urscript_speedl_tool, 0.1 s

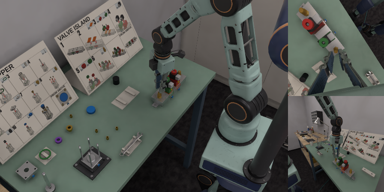R 72 1015 953, -1 100 0, 51 1 -86, 18. Base. Camera 1115, 0 75 66, 100 0 0

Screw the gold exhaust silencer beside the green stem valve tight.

speedl(in_tool([0.003, -0.003, -0.099, -0.02, 0.03, -2.16]), a=5)
rq_move(228)
set_base([0.000, 0.000, 0.00])
